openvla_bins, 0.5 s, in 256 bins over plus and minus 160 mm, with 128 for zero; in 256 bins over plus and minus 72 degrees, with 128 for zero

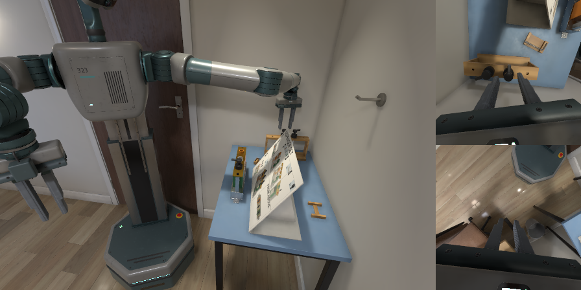R -391 157 482, 2 87 48, 82 -29 49, 26. L 384 -106 1160, 1 88 48, -100 5 -6, 47. Base. Camera 1431, -1 -88 -48

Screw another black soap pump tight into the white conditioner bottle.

128 128 128 128 128 128 53 129 153 141 128 128 128 93 128 128 128
